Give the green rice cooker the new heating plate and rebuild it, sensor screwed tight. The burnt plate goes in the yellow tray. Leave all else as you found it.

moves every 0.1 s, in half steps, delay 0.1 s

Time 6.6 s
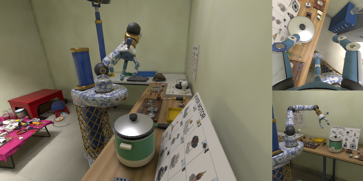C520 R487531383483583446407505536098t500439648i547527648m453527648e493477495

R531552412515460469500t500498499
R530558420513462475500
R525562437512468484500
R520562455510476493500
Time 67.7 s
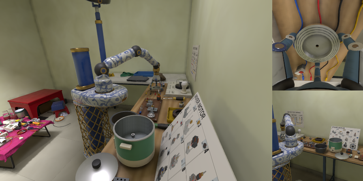C520 R556608572500600500425500566118t500431648i558532648m442532647e503506524

R490424493
R484410484503502500500
R478408472507504497500
R470418449512512494500
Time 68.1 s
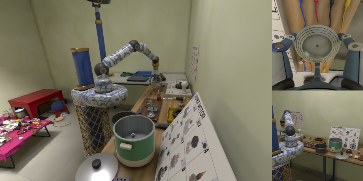C520 R554592570501600501426500567118t500431648i558532648m442532647e500497520

R462430429519520491500
R461442413526524491500
R460450405530526492500
R459456402530528492500
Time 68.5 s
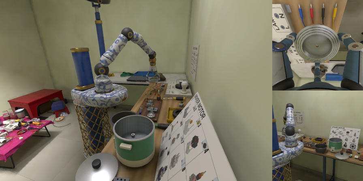C520 R545577552510598519438491578118t500431648i558532648m442532647e485471499

R459458402532528493500
R459460402533526494500
R462460402535526495500
R462462405537526497500e421472432
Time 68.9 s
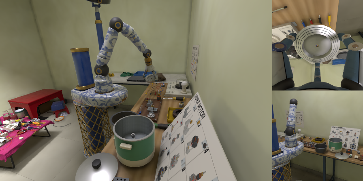C520 R537568531522589540454474585118t500431648i558532648m443532647e467460479

R461462406536524498500
R463460407536522501500
R464460406539522501500
R464460406542520500500i483493501m515491501
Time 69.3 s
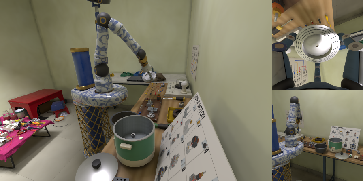C520 R529560511531576557469452582118t500431648i558532648m443532647e451455473

R464458406542520500500
R464458406542518503500
R462458405541516505500
R462458402543514506500
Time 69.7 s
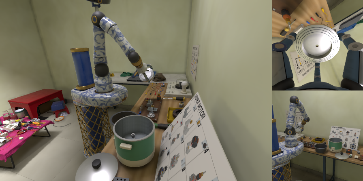C520 R520551491540557572481429568118t500431648i558532648m442532647e446455469

R462460405544514507500
R463460403544512507500
R462460402544510507500
R462460405544508507500
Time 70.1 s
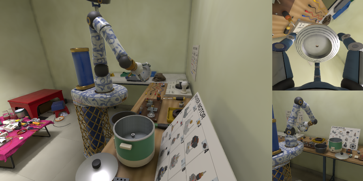C520 R512542471545535582491410543118t500431648i558532647m442531647e442459454

R462462405544506507500
R467466412540504506500
R470470422535502505500
R477476442528502505500
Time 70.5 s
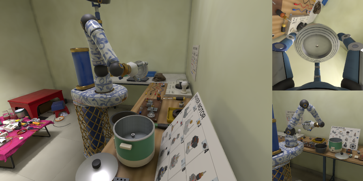C520 R505535452547513587497401516118t500431648i557532647m442531647e439466439

R482482456521500505500
R490490476513500502500
hold
hold
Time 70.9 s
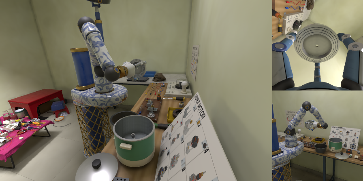C520 R503532446548505588500400506118t500431648i557532647m442531647e437469435

hold
hold
R497504476491500509500
R496512450483500517500
R497518429473502525500
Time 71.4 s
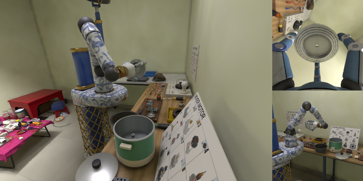C520 R502533443548511587504401510118t500431648i557532647m442531647e438469435

R495524413468502531500
R495526403463504535500
R495528401460506535500
R493528399460508535500
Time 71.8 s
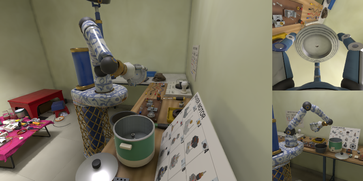C520 R501539424543543580527410534118t500431648i557532647m442531647e441470434

R494528398460510535500
R496530399458510534500
R495530401458510534500
R495530401457512533500
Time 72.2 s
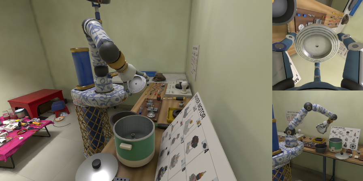C520 R499547401532573560551433555118t500431648i557532647m442531647e446473432

R496530399455512532500
R496530399456514530500
R496532402458514529500
R495536403456514528500
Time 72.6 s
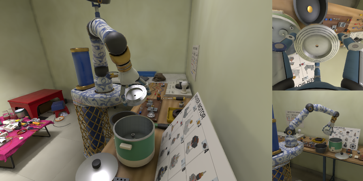C520 R498554379517593532568466565118t500431648i557532647m442531647e453477429

R495544411457514526500t501512501i485492501m516491501
R497560429464510519500
R499578450474506513500
R499590474485504507500
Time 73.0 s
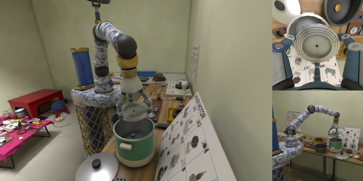C520 R496566361502600505577495564118t500431648i557532647m442532647e460481427

R500594490493502503500
R498582499
R499566502
R499546502
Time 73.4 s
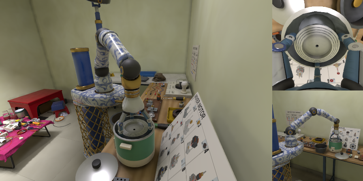C520 R496585358500600501578499563118t500431648i557532647m442532647e462487423

R500528500
R500512500
hold
hold
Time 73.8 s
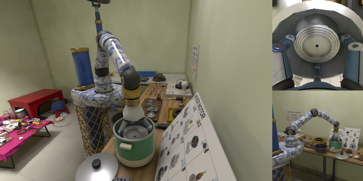C520 R496591358500600500578500563118t500431648i557532647m442532647e463489422

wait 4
R500498503
R500500503499498502500
R500504503
R499508502
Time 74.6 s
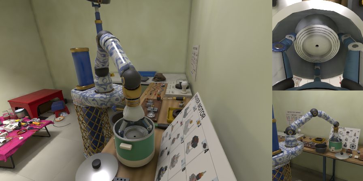C520 R496591359500600500577500564118t500431648i557532647m442532647e463489422

R500508500
R500508500
R500508500
R500510500
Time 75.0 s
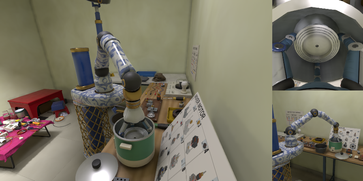C520 R496594359500600500577500564118t500431648i557532647m442532647e463490421

R500508500
R500508500
R499506502
hold
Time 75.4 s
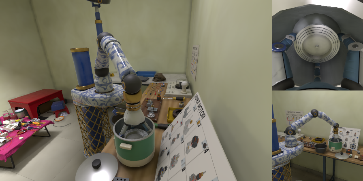C520 R496596359500600500577500564118t500431648i557532647m442532647e464491421

R500498500
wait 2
Rt500506501i492496501m508495501
Rt500499500i500500501m500500501
R500494500i501500500m499500500
R500492500502500501500t500499500i501501500m499501500
R500486500t500498500i501501500m499501500
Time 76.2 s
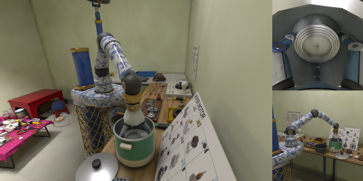C520 R496595359500600500577500563121t500429648i559533648m440532647e464491421

R499478502t500498500i502501500m498501500
R499468502t500498500m499501500
R500464500i501501500m499501500
R500476500500500500500t500500499i501501499m499502499
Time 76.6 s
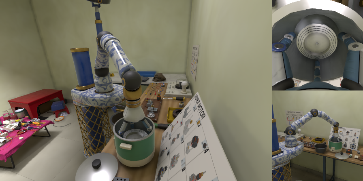C520 R496590359499600500577500563125t500427648i561534648m439534647e463488422

Rt500501499i501502499
hold
R500500500i501501500m499501500
R500496500t500504500i498499500m503499500
R500476500t500509500i493496500m508496500
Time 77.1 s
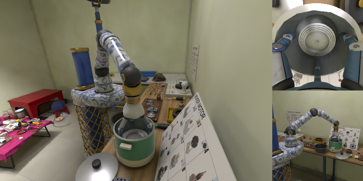C520 R496588359499600500577500563127t500428647i562536647m438535647e463488423

R500452503t500512500i491494500m510494500
R499434509500496500500t500510500i490494500m510494500
R494428518500490500500i490494500m510494500
R487444540500480500500t500504500i490495500m511494500
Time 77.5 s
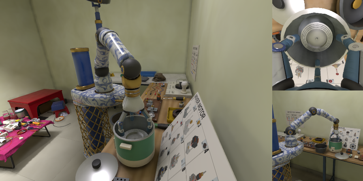C520 R496577360499600500576501565103t500440647i552530647m449529647e461482427

R478464563500470500500t500504500i490494500m511494500
R471484585500458500500t500507500i490494500m511494500
R468496597503452500500t500508500i490494500m510494500
R466502603503448500500t500509500i490494500m510494500
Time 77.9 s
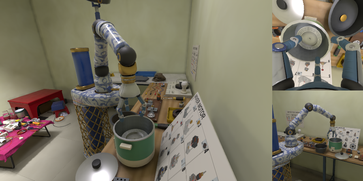C520 R491571375500600499557501582080t500447647i540523647m461522647e453469439

R467510602502446501500t500509500i489494500m510495500
R470528594502444501500t500512500i495497500m505498500
R475546580503444500500t500512500i495497500m504498500
R480568559503448500500t500505500m501499500
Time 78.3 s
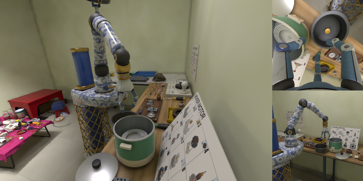C520 R484575396500600499519501598057t500459647i530517647m471517647e448462450

R485588541502456501500t500503499i492496498m507496498
R491598526502468501500t500503500i499500500m501499500
R496596517500480500500t500503499i498499499m502498499
R496582509500490500500t500508499i493496498m507496498
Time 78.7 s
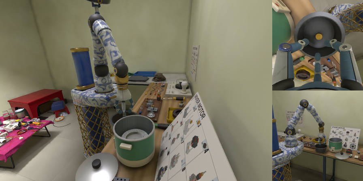C520 R482594404499600500490499599046t500465646i525515646m474515646e451468440

R499566504500496500500t500500501i502501500m499501500
R499546502t500501501m497502501
R500528500498500499500
R500512500
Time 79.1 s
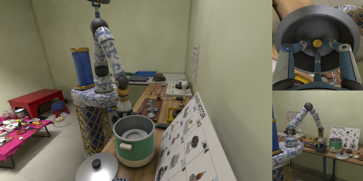C520 R481607405499600501486499599045t500468647i526515646m474515646e455473434

R500504500
hold
hold
hold
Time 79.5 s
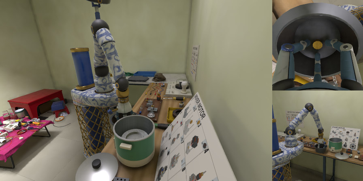C520 R481608405500600500487500599047t500468647i527516646m473516646e455474433

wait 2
R500510500t500506499i497498500m504498500
R500520500
R503520500t500505500i497498500m504498500
R503514500t500504500i496498500m504498500
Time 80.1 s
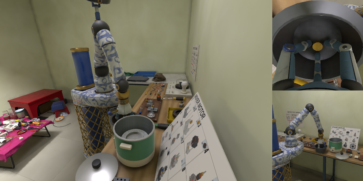C520 R482611405500600500487500599039t500474646i525514646m476514646e457476432

Rt500504500m504498500
R500502500t500505500i496498500m504498500
Rt500504500i497498500m504497500
Rt500504500i497498500m504497500
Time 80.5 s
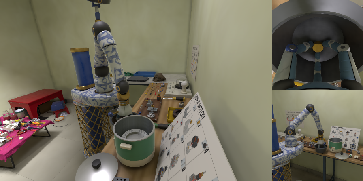C520 R482612405500600500487500599030t500479647i521512646m480512647e457476431

Rt500501500i499499500m501499500
R498496499t500504498i494496497m506496497
R498484499t500508496i489493495m511494494
R500466500t500511495i486492493m514492493
R500442500i487493494m512493494
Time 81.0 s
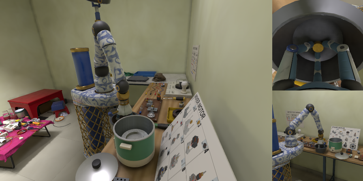C520 R482610405500600500487500599026t500480646i520511646m482511646e455474433

R502418497e471456548
R505402486i489494495e469456554
R509396474t500509496e470462550
R513400458e478476534
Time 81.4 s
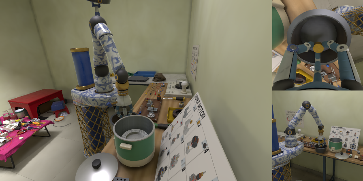C520 R482592403500600499487500599025t500480646i519511646m482510646e449465444

R517408441
R524428421502498501500
R529448408
R531470397
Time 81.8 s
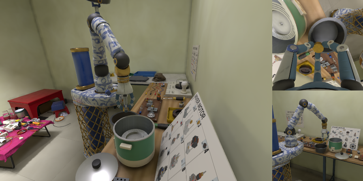C520 R486575392500600500486500599025t500480646i519511646m482510646e448464445

R532488393
R531506397498500499500
R527522406
R521546429
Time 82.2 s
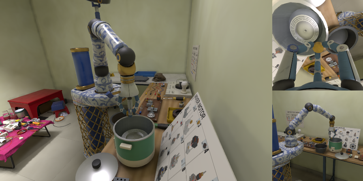C520 R493572367499600501486499599025t500480646i519511646m482510646e453479427

R515566452
R509572474
R504566491
R500550500
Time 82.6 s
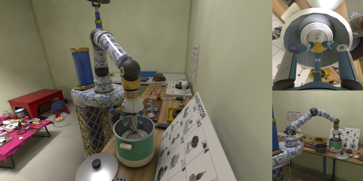C520 R496586358499600501486499599025t500480646i519511646m482510646e457489419

R499532502
R499516502
hold
hold
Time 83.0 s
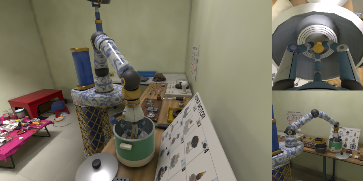C520 R496592358500600500486500599025t500480646i519511646m482510646e457490418

hold
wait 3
R503500500
R505504496
R503506495i489492495m512494495
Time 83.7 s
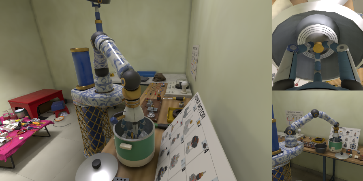C520 R496592358500600500486500599025t500480646i519511646m482510646e457491418

R501508498
R500510500
R500510500
R500510500
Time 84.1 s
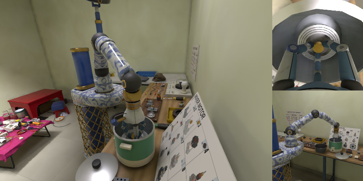C520 R496594357500600500486500599025t500480646i520510646m483511646e458492417

R499510502
R500510500
R500510500i487493494
R500498500
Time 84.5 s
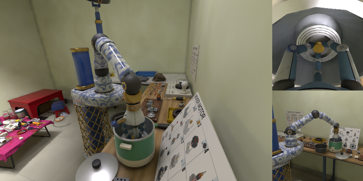C520 R496595358500600500486500599025t500482645i520511646m483511646e458493417

R500498500
hold
hold
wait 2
R500500500501518498500
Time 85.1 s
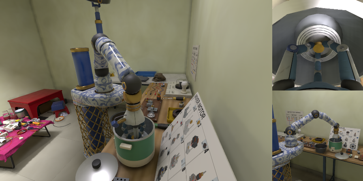C520 R496595358500600500486500599025t500482645i520511646m483511646e458493417

R499500502500542500500t500507497i486493493m511492494
R499500502502572501500
R498500503502594501500
R498500503500604500500
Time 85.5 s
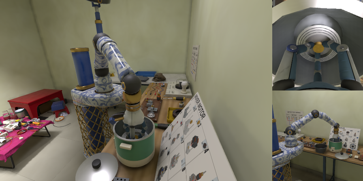C520 R496595358500600500534500594025t500481645i519511646m482510646e461492419

R500500503500606500500
R500500503502606501500i487494494m512495494
R500500503502606501500
R502500501500606500500
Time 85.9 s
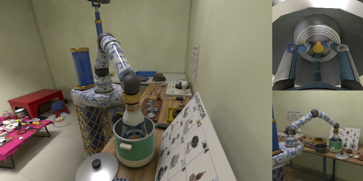C520 R496595358500600500587500550025t500480645i519511646m482510646e464491421

R502500501500606500500
R502500501500606500500
R503500502500606500500
R504500501500606500500
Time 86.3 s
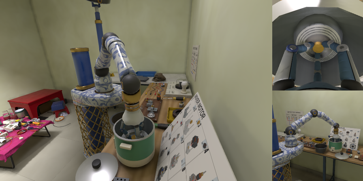C520 R495595358500600500593500464025t500480645i519511646m482510646e471491424

R503500500500606500500
R503500500500606500500e531508515
R504500498500606500500
R504500498500606500500
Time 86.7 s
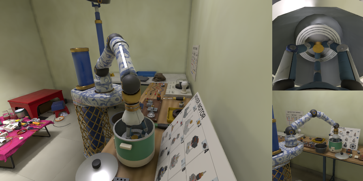C520 R496596358500600500539500408025t500480645i519510646m482509646e477493427

R504500498500606500500
R502500497499606502500
R502500497499606502500
R502500497497606500500m513497494
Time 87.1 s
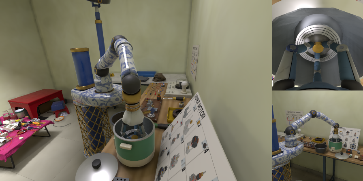C520 R496596358500600501462501408025t500480645i519511645m482509646e482495429

R501500496497606500500
R500500497499606502500
R500500497499606502500
R500500497499606502500
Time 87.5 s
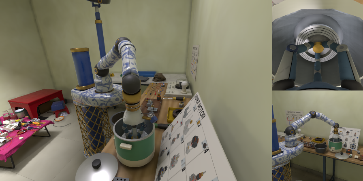C520 R496596358500600500407500462025t500480645i519511645m482510646e487498431

R498500496499606502500e525522510
R498500496500606500500
R497500498500606500500
R497500498500606503500
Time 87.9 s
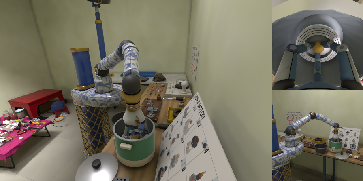C520 R496596358501600500408501540025t500481645i519511646m482511646e491502433

R498500499500606503500
R497500500502608501500
R497500500502598501500t500507498i487493494m513494494
R497500500500560503500
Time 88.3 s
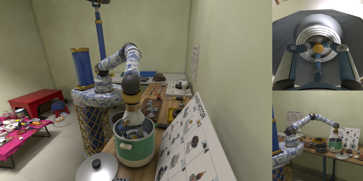C520 R496596358500600500463500593025t500481645i519511646m482511646e494505434

R497498500500522500500
R497500500500504500500e506506502
hold
hold
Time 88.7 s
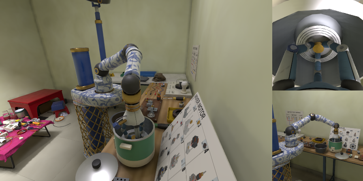C520 R496596358500600500472500596025t500481645i519511646m482511646e496506435

R499498502502496501500t500505498i490495496m510495496
R499498502502490501500t500502500i497498499m503498499
R499498502500474500500t500499500i501500500m500501500
R497498500500456500500t500499500i501500500m499501500
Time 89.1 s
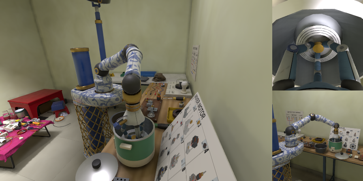C520 R496596358500600500463500593027t500480646i520512646m481510646e495506435

R498496499500430500500t500498500i502501500m499502500
R500496500501408498500t500498500i502501500m499502500
R499498502501400498500t500494500i505503500m496504500
R500498500500398500500t500493500i505503500m495504500
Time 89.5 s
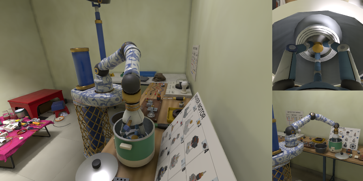C520 R496595358500600500416500554034t500476646i522513646m478513647e492502433

R500498500500398500500t500494500i504502500
R500496500500396500500m497501500
R500498500500396500500t500498500m499500500e485486494
R500498500501396498500i502501501
